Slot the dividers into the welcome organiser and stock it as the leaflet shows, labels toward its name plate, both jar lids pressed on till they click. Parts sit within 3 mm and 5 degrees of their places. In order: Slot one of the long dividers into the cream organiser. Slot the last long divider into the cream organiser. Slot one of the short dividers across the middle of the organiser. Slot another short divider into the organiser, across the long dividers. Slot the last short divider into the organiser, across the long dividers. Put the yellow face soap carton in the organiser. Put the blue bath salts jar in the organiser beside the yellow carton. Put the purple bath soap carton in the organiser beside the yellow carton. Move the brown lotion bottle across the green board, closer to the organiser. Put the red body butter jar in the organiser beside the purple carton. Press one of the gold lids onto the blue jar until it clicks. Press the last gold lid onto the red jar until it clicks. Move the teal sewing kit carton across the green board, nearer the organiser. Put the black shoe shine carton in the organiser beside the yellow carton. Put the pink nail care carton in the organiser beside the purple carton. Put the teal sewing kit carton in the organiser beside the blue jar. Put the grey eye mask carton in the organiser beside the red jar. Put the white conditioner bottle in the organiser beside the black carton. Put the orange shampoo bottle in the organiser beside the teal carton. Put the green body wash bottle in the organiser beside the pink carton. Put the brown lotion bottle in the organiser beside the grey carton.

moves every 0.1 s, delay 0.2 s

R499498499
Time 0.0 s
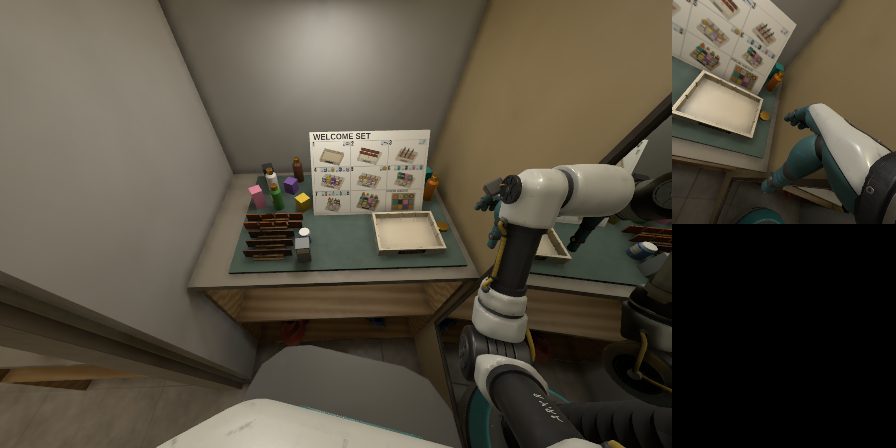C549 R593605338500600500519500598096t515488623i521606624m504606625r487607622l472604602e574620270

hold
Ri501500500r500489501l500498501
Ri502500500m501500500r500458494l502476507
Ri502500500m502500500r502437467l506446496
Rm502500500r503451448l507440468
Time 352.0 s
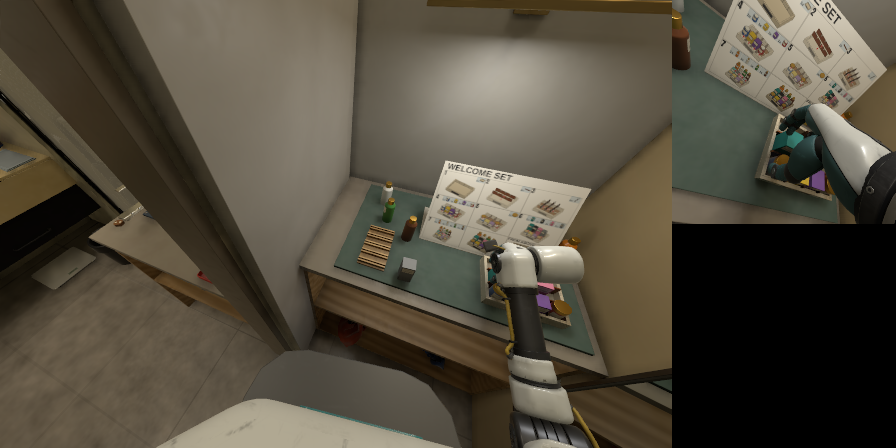C548 R619648335500600501547500588056t515511624i523582625m506582625r490540566l479539560e587627241

B500500501
B498501509
B495501525
B491502542
B488503555
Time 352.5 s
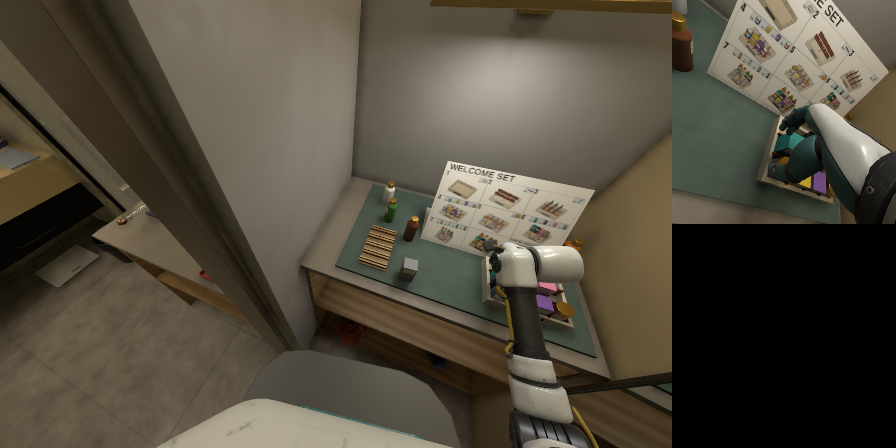C548 R619648335500600500547500588056t515511624i523582625m506582625r490540566l479539560e586627240

B486503564
B486503568
B486503566
B488502557
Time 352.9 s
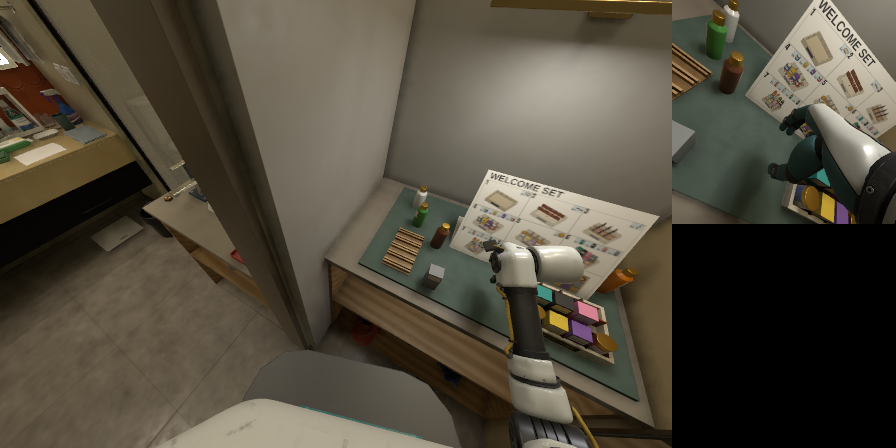C548 R619648335500600501547500588056t515511624i523582625m506582625r490540566l479539560e587627239

B491502543
B495501527
hold
hold
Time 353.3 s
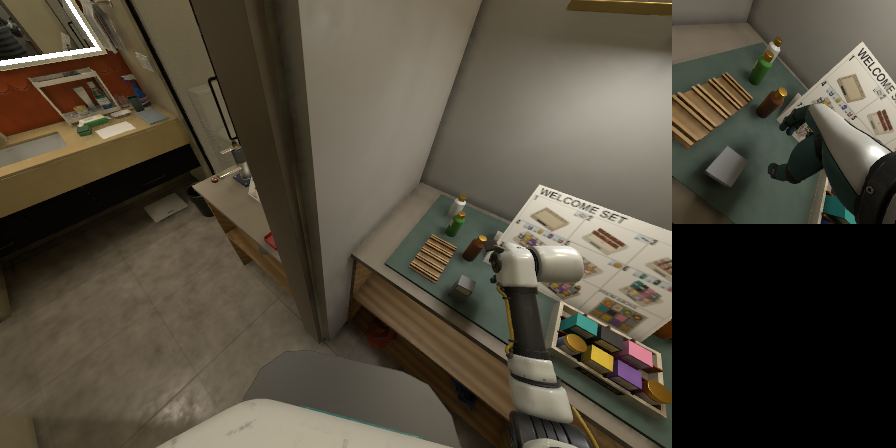C548 R620647335500600501547499588056t515511624i523582625m506582625r490540566l479539560e587627241

hold
hold
hold
R489499495500503500500
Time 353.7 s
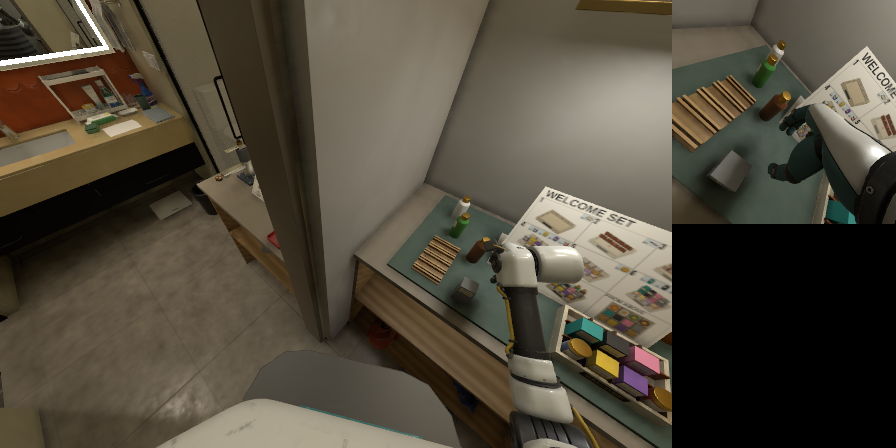C548 R619648335500600500547500588056t515511624i523582625m506582625r490540566l479539560e586627241

R479501490499507500500
R469504486499510500500
R465506486500510500500
R469507488500508500500
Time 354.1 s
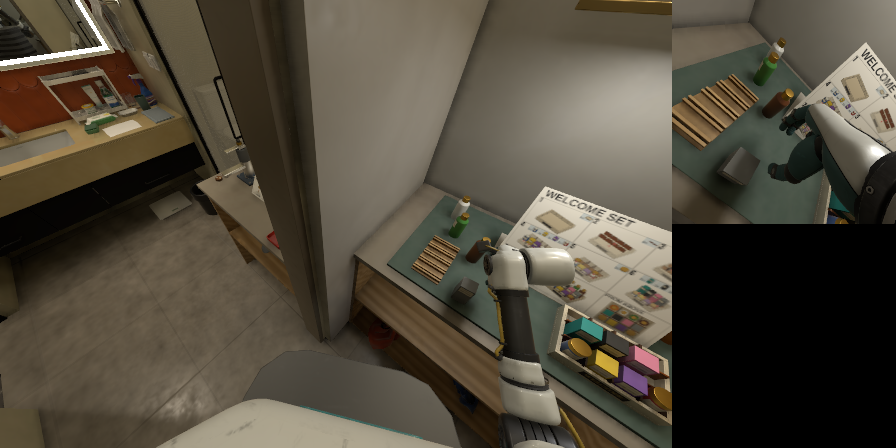C548 R614648332500600500552500585056t515511624i523582625m506582625r490540566l479539560e583629240

R476507491500506500500
R487503496
R495501499
hold
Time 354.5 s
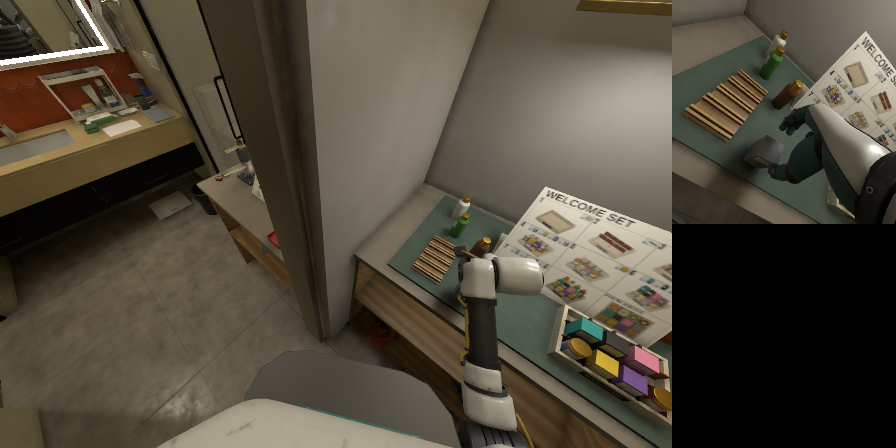C548 R604651328500600501561500579056t515511624i523582625m506582625r490540566l479539560e567635238

hold
hold
R499506500
R499514500
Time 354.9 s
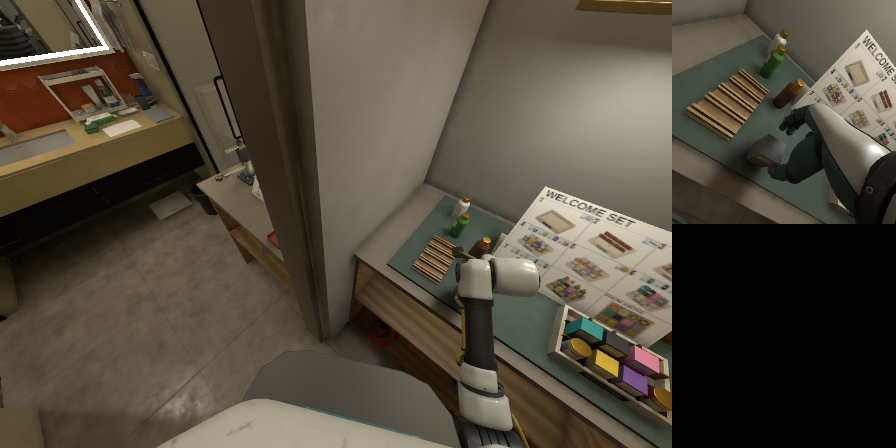C548 R604652328500600500561500580056t515511624i523582625m506582625r490540566l479539560e566635239

R499518500
R499516500
R499509500
R499503500
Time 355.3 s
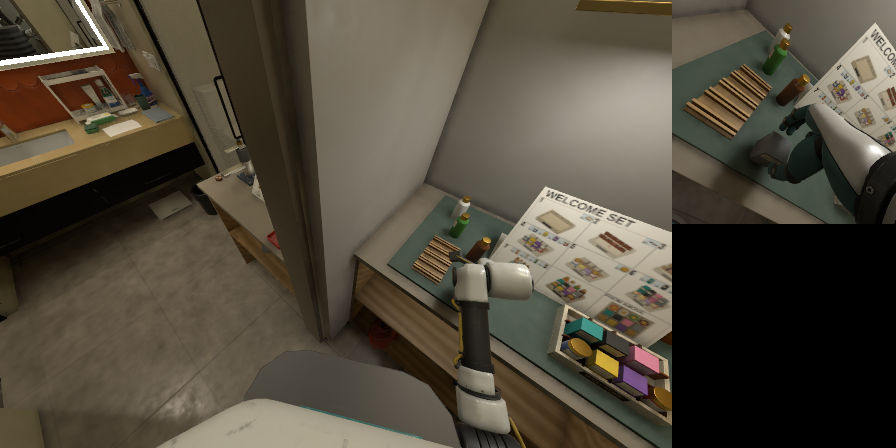C548 R604658328500600500561500580056t515511624i523582625m506582625r490540566l479539560e565635237

hold
R499499500500499500500
hold
hold
hold
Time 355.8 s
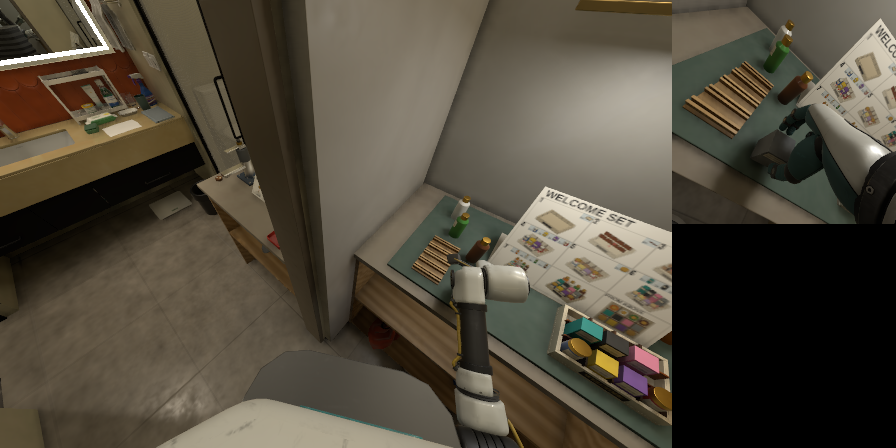C548 R604659328500600500560500580056t515511624i523582625m506582625r490540566l479539560e565635236

Rt500505500i500495500m500495500
hold
Rt500505500i500495500m500495500
Rt500504500i500495500m500495500
Rt500504500i500495500m500495500
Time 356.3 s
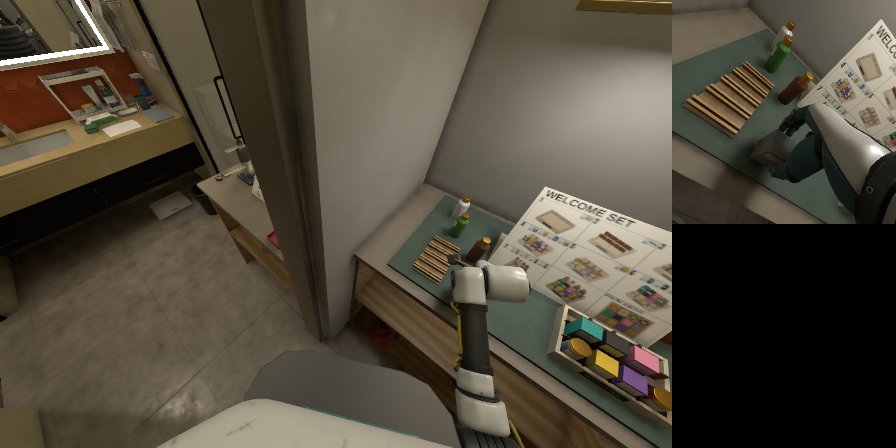C548 R604659328500600500560500580049t515515624i523579626m506579626r490540566l479539560e565635236

Rt500504500i500495500m500495500
Rt500504500i500495500m500495500
Rt500501500i500499500m500499500
Rt501505499i500498499m500498499l500500499
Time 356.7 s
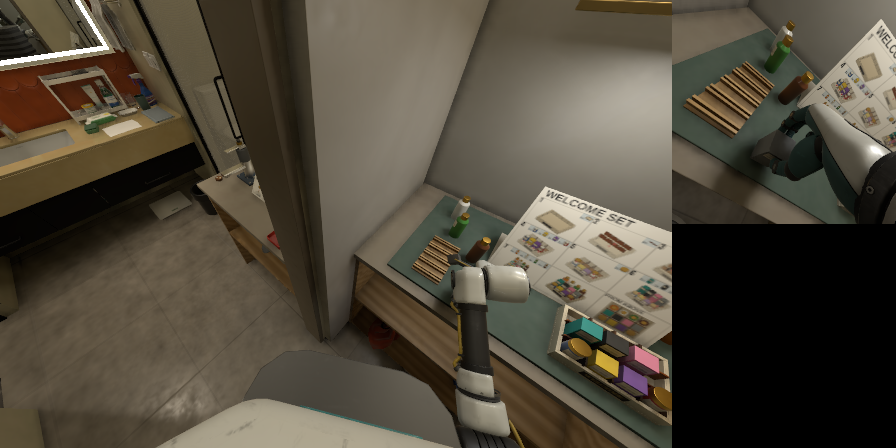C548 R604659328500600500560500580039t515519625i523572626m506572626r490540566l479539560e565635236

Rt501510498i500497499m500497498r500500497l501500497
Ri500496499
Ri500495500m500495499r500500497l501501497
Ri499495499r500500497l501500497
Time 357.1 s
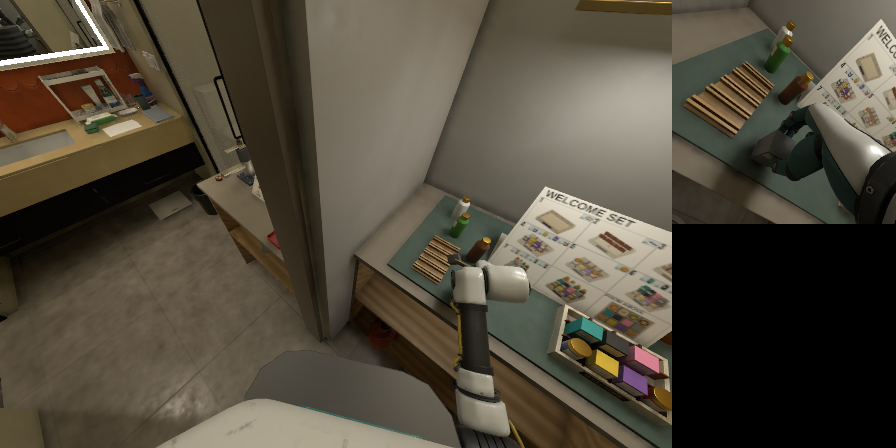C548 R604659328500600500560500580037t515520624i524572625m506572625r490540563l479539557e565635236

Rt500508499r500500497l500500498
Rr500500497l500500498
R499497500
R500492500r500501497l500501498
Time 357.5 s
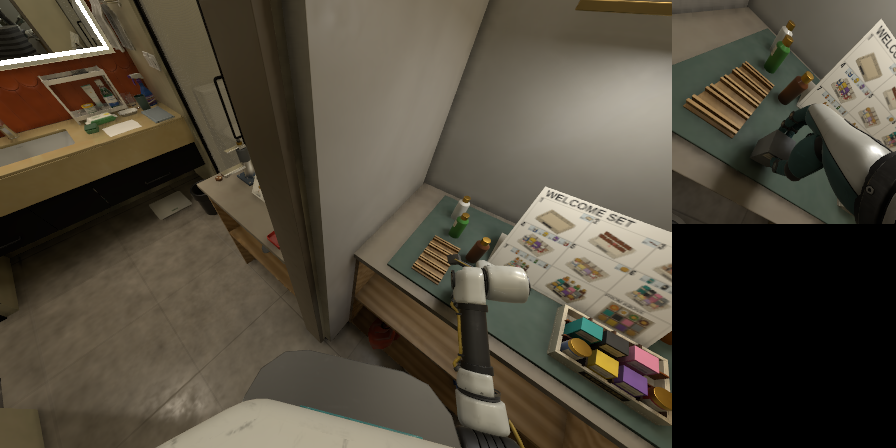C548 R604659328500600500560500580037t515520624i523572625m506572625r491540560l479539555e565635236

R504485499
R515480498500498500500
R526477497500496501500r499501499l500501499
R538474497500495501500
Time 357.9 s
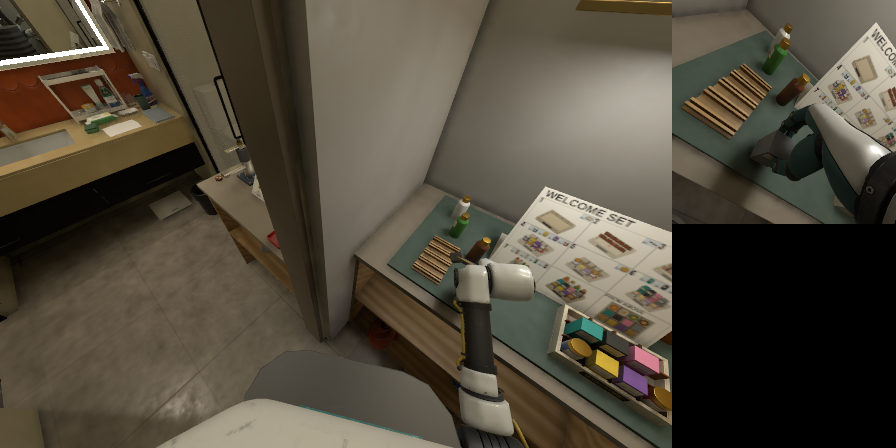C548 R606655328500600500559500581037t515520624i523571625m506571625r491540557l479540552e570634236

R545473496500495501500
R550472496501494500500r500502499l500501499
R550473496501494500500
R551474496500494500500
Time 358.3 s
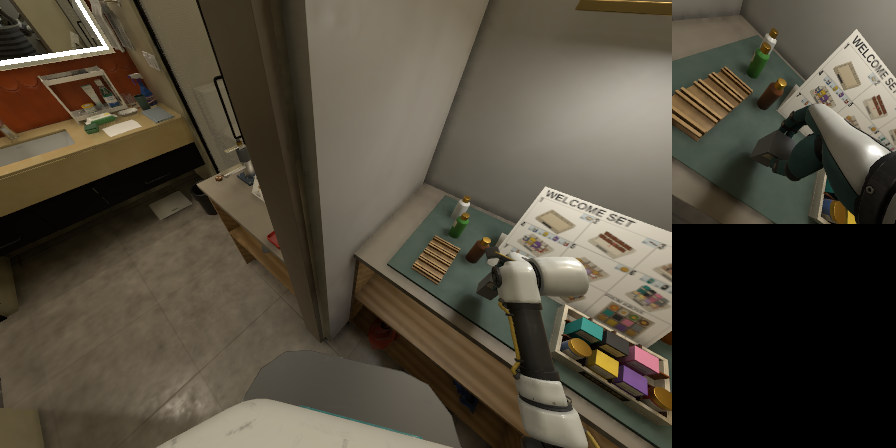C548 R621646327499600500554501584037t515520624i523571625m506571625r490541557l478541552e588627233

R550476497500495501500
R550477498500495500500
R548478499500495500500
R540482499500496500500
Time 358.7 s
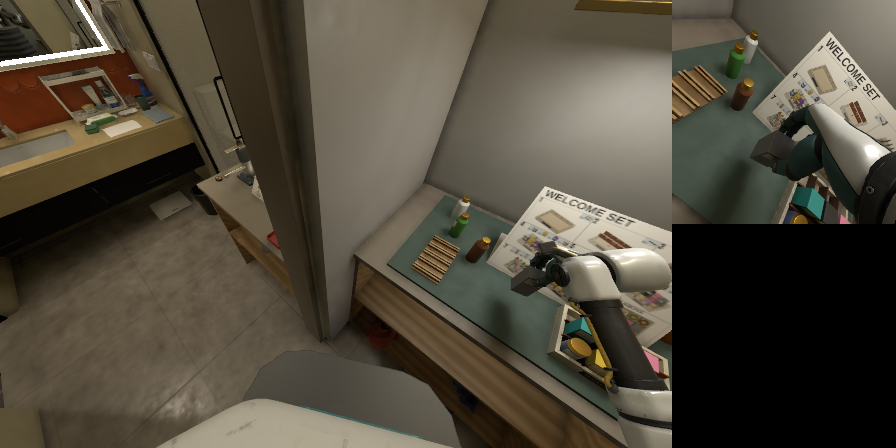C548 R641637326498600500547501588037t515520624i523571625m506571625r490543556l478542551e611609228

R530487499501497500500
R515492499
R505496499
R499498499500500499500
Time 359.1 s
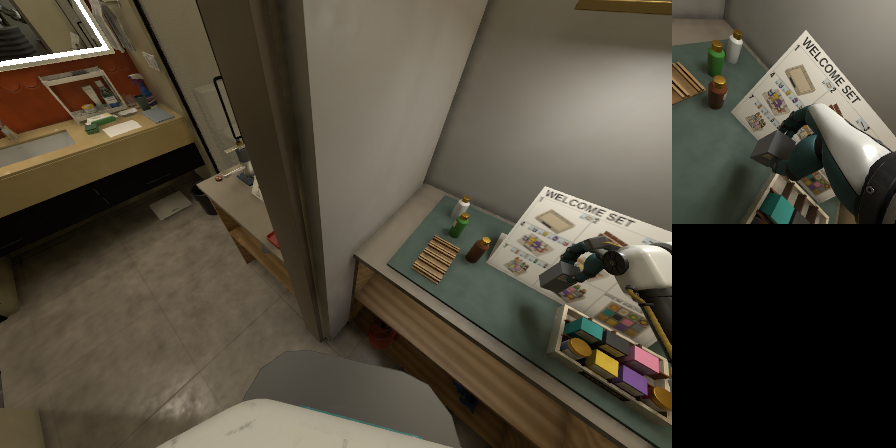C548 R656631325497600500542501591037t515520624i523571625m506571625r490543556l478542551e619597228

hold
hold
B501500496
B503499484
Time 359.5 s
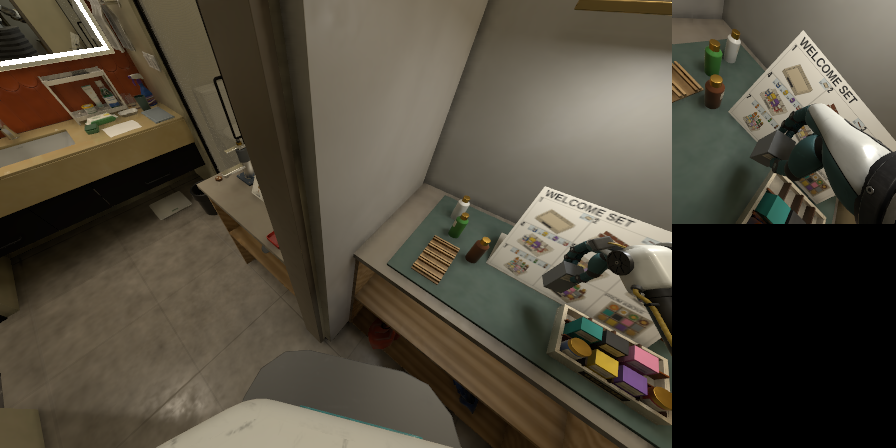C548 R657631325498600500542501591037t515520624i523571625m506571625r490543556l478542551e620597228

B507499467
B510498451
B512498440
B513497434
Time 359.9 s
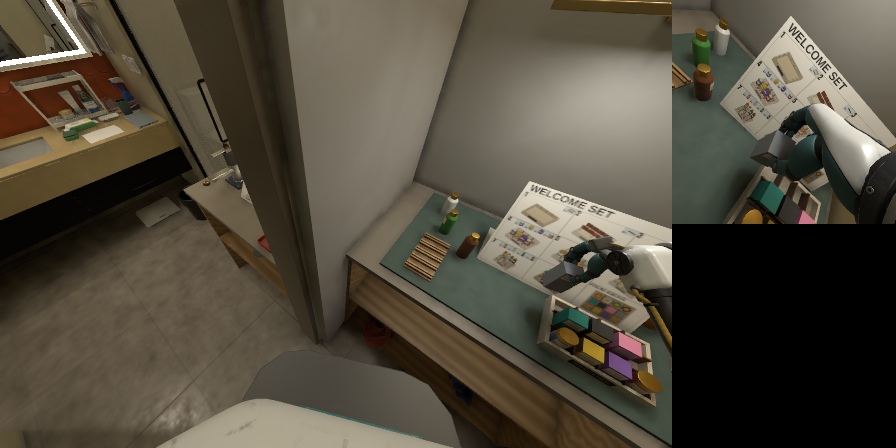C548 R657631325498600500542500591037t515520624i523571625m506571625r490543556l478542551e620597228

B513497434
B511497440
B509498452
B506499468
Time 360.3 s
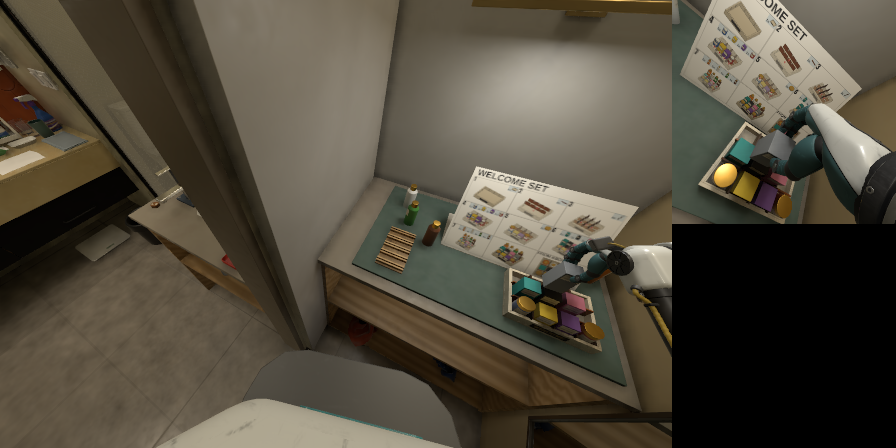C548 R657631325498600500542501591037t515520624i523571625m506571625r490543556l478542551e619597230

B503500485
hold
hold
hold
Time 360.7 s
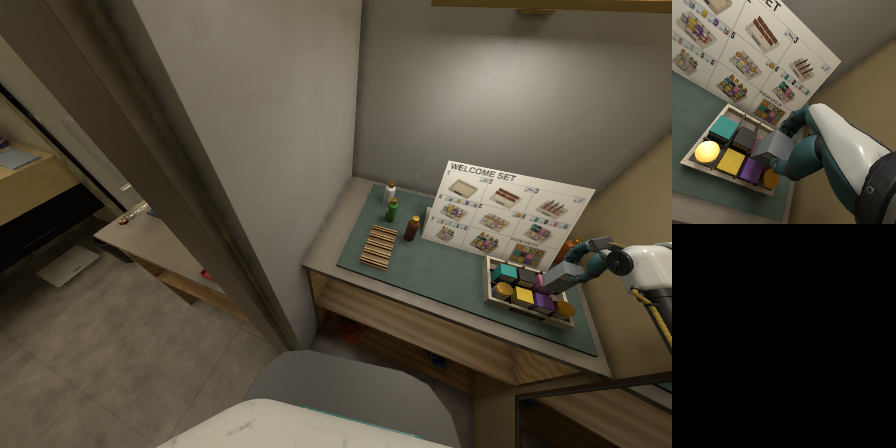C548 R656631325498600500542501591037t515520624i523571625m506571625r490543556l478542551e619597228

hold
R510498501500499500500
R522498502500498500500
R534501500500497500500
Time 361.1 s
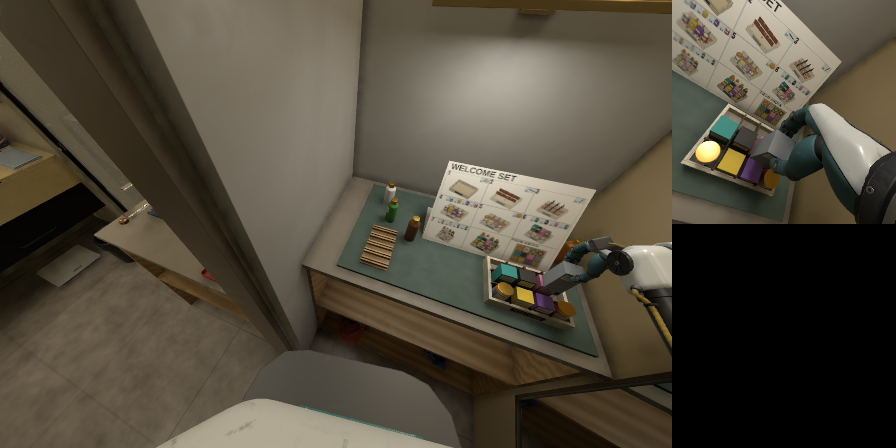C548 R658631325498600500542501591037t515520624i523571625m506571625r490543556l478542551e620597229

R538508498500496500500
R530521497500497499500
R516532498
R504532498
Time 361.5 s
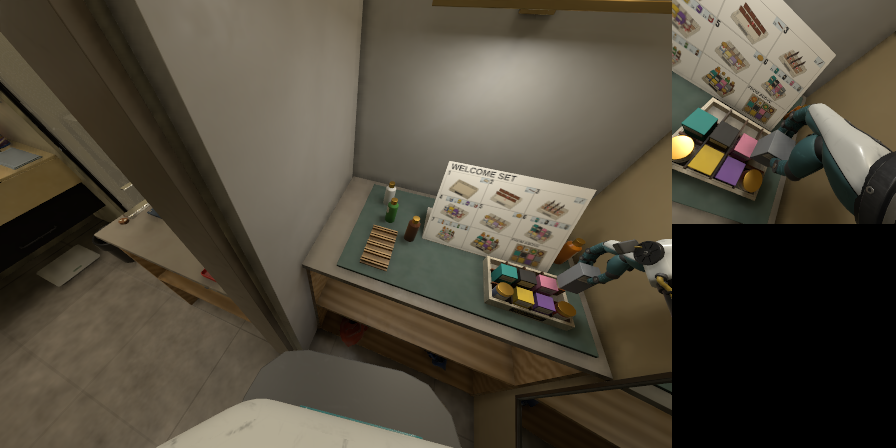C548 R670634325498600500538501593037t515520624i523571625m506571625r490543556l478542551e619597235

R500523498
R498512499
hold
hold
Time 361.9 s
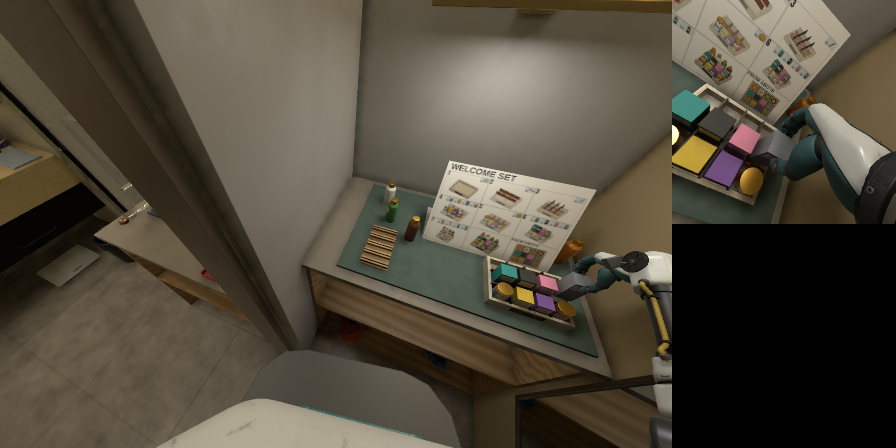C548 R673646325498600500537501593037t515520624i523571625m506571625r490543556l478542551e616601238

hold
R499498499
hold
R500498498
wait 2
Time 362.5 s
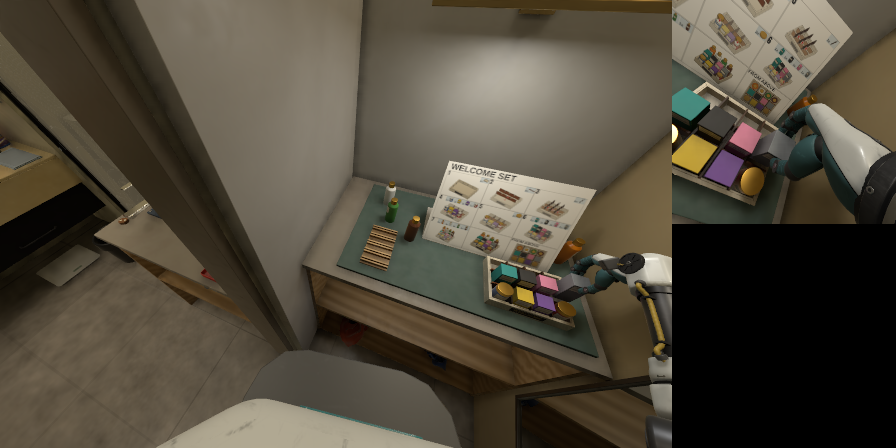C548 R673646325499600500537501593037t515520624i523571625m506571625r490543556l478542551e616601238

hold
R498503500500499499500
R497508501499499499500
R497513501
R498515501
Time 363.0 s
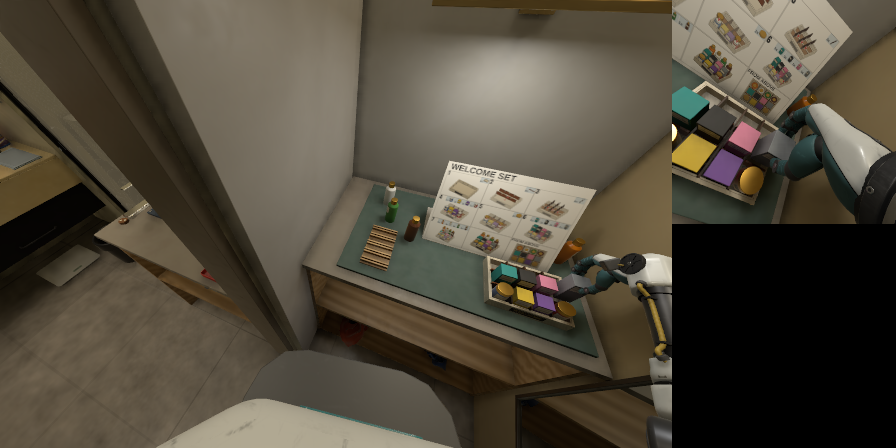C548 R673647324499600500537500593037t515520624i523571625m506571625r490543556l478542551e616601238

R498516499
R498515499
R498511499
R499507500i500497500
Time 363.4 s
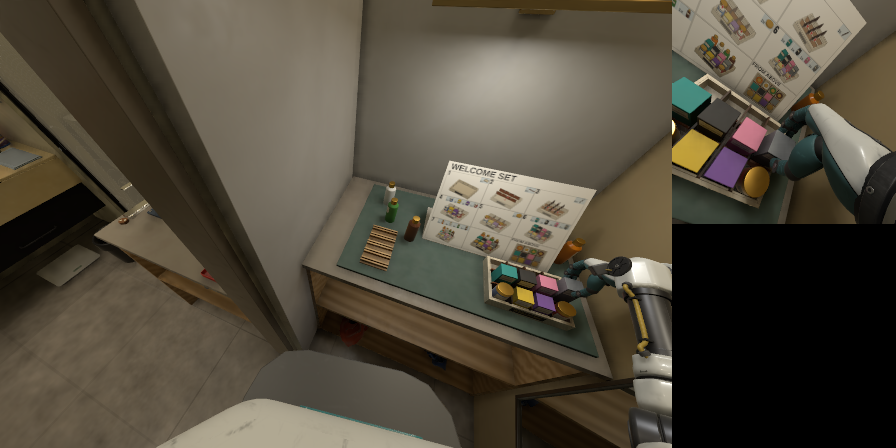C548 R673653325499600499537501593037t515520624i523571625m506571625r490543556l478542551e614604241

hold
hold
R498498499
hold
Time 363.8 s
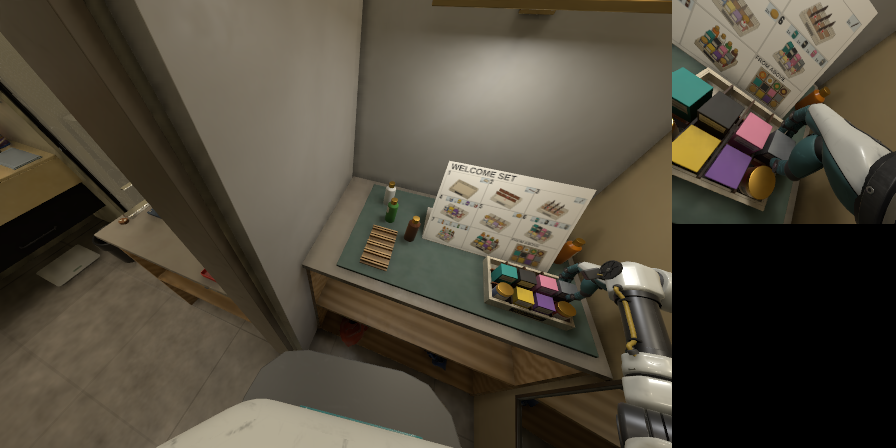C548 R673657325499600499537501593037t515520624i523572625m506572625r490543556l478542551e612605242

hold
Rt500505499i500498499m500498499
Rt500499500i500499500m500499500
Rt500498500i500502500m500502500
Rt500496500i500505500m500504500
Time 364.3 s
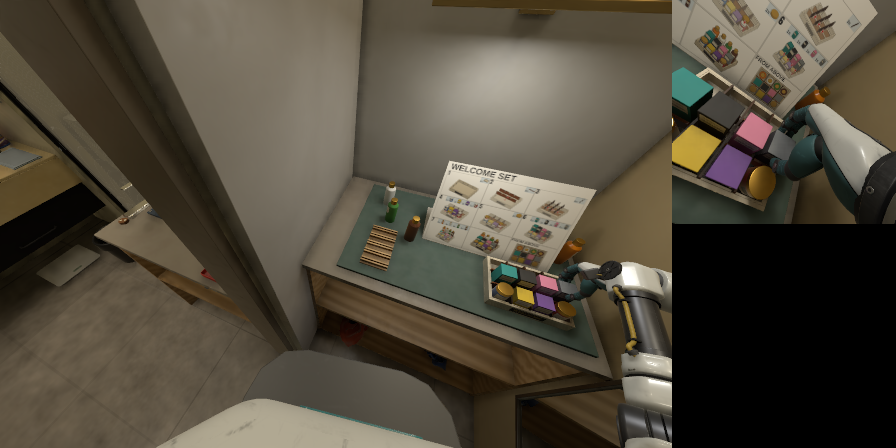C548 R673657325499600499537501593037t515520624i524572625m506572625r490543556l478542551e612605242

Rt500492500i500510500m500510500r500499502l500499501
Rt500494500i500508500m500508500r500497503l501497503
Rt500497500i500504500r500498506l500499504
Rm500501500r500499504l500499503
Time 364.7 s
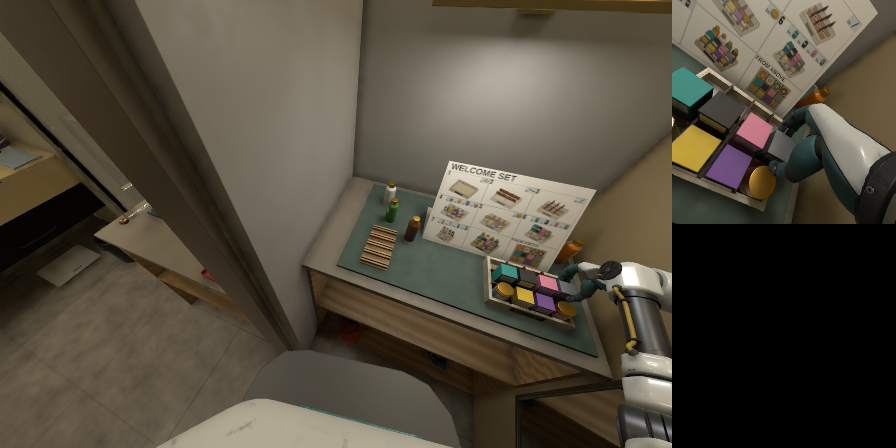C548 R673657325499600499537501593054t515512624i524581626m506581626r490541558l478540552e612605242

Rl500501504
Rr500500502
hold
Rr500500502l500500501
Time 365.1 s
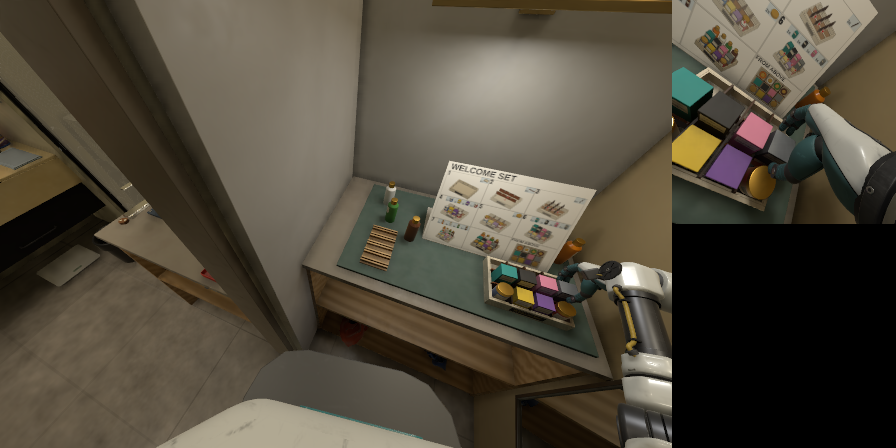C548 R673657325499600499537501593055t515512624i524582625m507582625r490540562l478540557e612605242

R499493499r500500502
R499485499r500500502l500499501
R495474500500496500500r500500502
R486464502499489501500
R476457504499482502500l501500501
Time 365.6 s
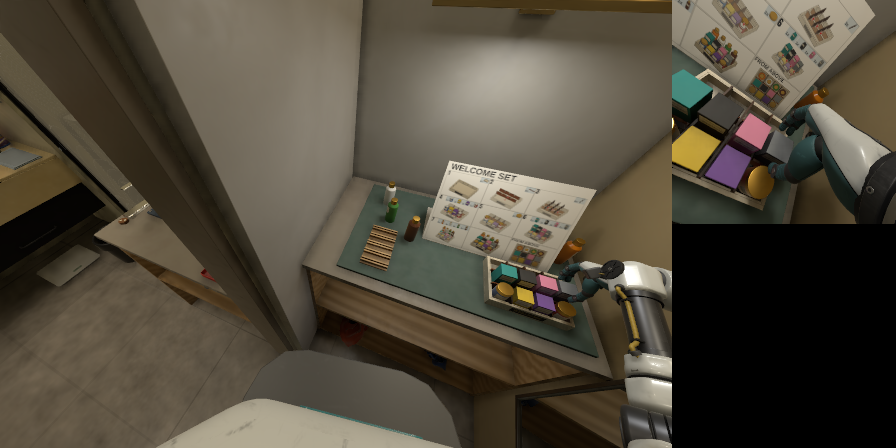C548 R673654325499600499536501593055t515512624i524582625m507582625r490540565l478540558e614604240

R467455505499477503500
R462456502499474502500
R460457498499473501500
R463463494500476500500
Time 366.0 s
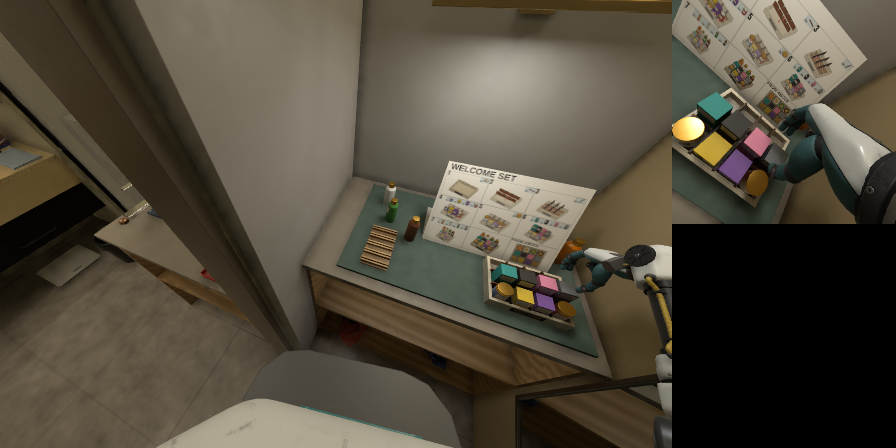C548 R665640326498600498516503599055t515512624i524582625m507582625r490540566l479540559e617599238

R469470493501481500500
R479481493501488500500
R490490496500494500500
R496497499
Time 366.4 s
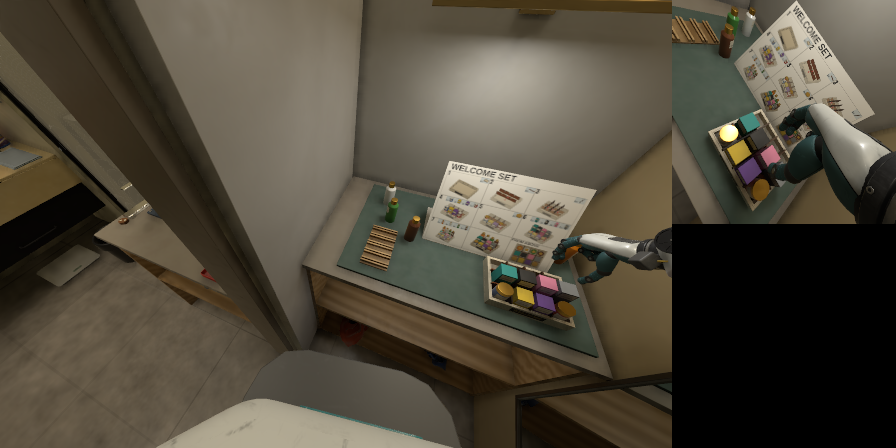C548 R651626325499600497484503599055t515512624i524582625m507582625r490540566l479540559e623591232

hold
hold
hold
hold
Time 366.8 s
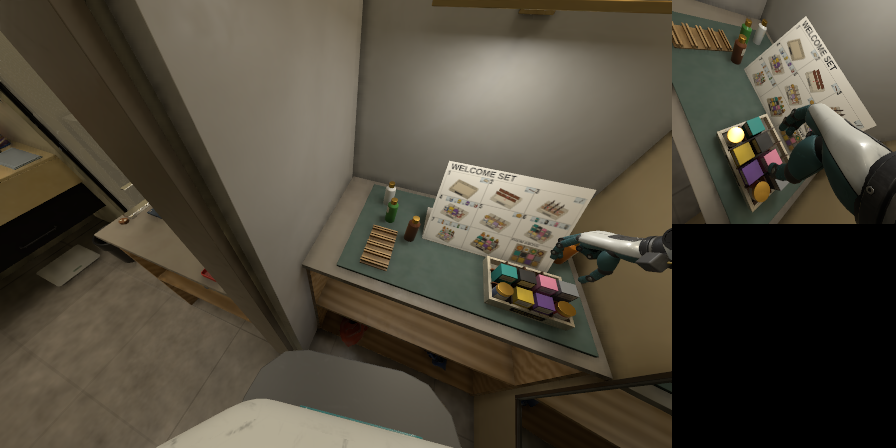C548 R649624324500600497479503598055t515512624i524582625m507582625r490540566l479540559e623590231

B500499502
B501498509
B503495520
B505492532
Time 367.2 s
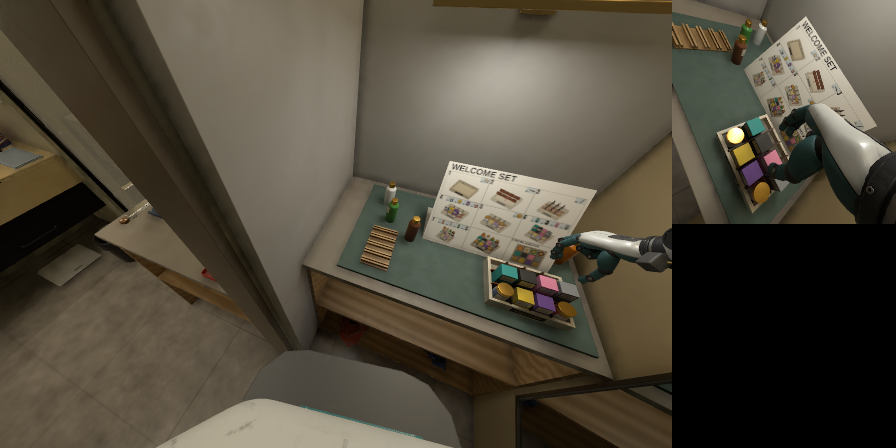C548 R649624324500600497479503598055t515512624i524582625m507582625r490540566l479540559e624590231

B507490543
B509488553
B510486560
B511484567
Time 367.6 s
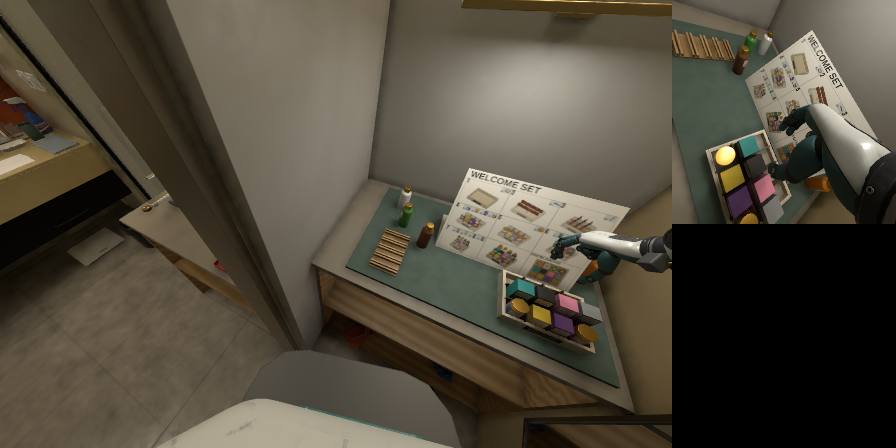C548 R649624324499600497479503598055t515512624i524582625m507582625r490540566l479540559e623590229

B512483573
B513483577
B513482581
B513481582
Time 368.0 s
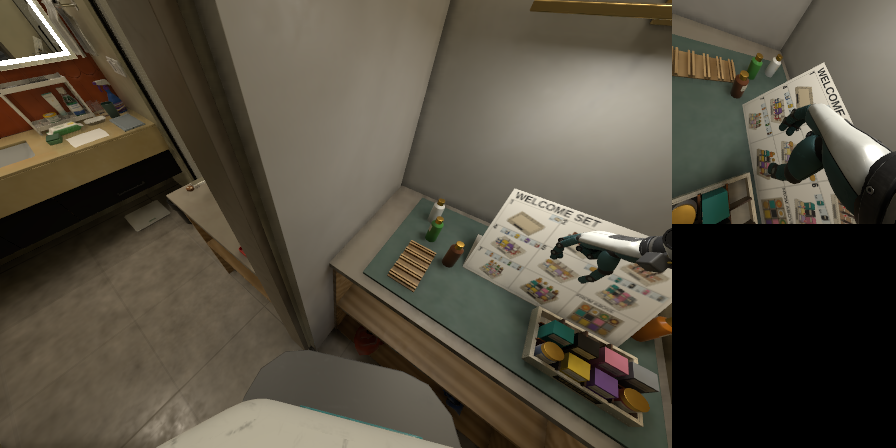C548 R649624324499600497479503598055t515512624i524582625m507582625r490540566l479540559e622590227

B513481580
B513482577
B513483574
B511485569
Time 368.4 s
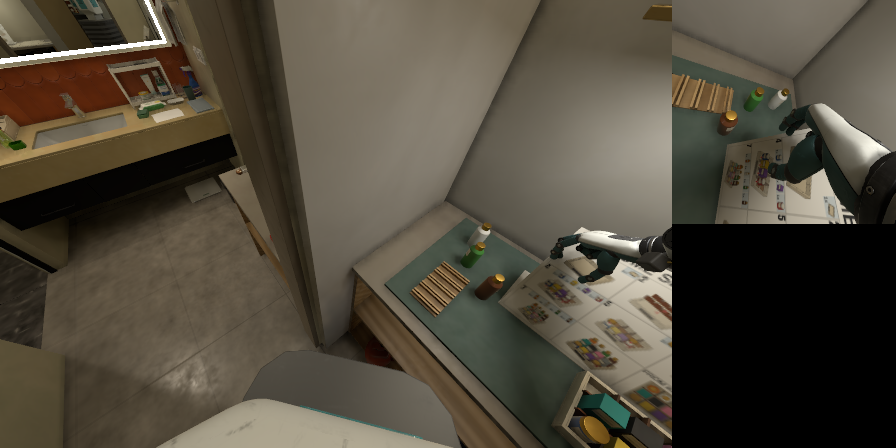C548 R649624324499600497479503598055t515512624i524582625m507582625r490540566l479540559e622590227

B510486562
B509488553
B507490544
B505492534
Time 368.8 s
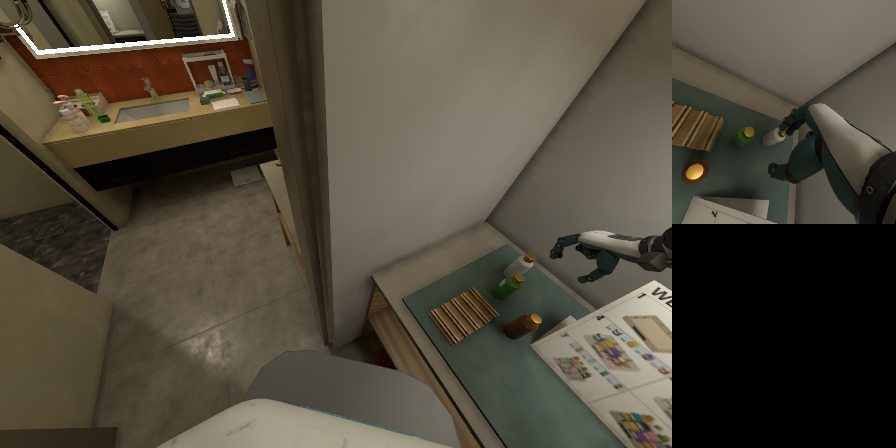C548 R648624324500600496479503598055t515512624i524582625m507582625r490540566l479540559e622590228

B503494523
B502497512
hold
hold
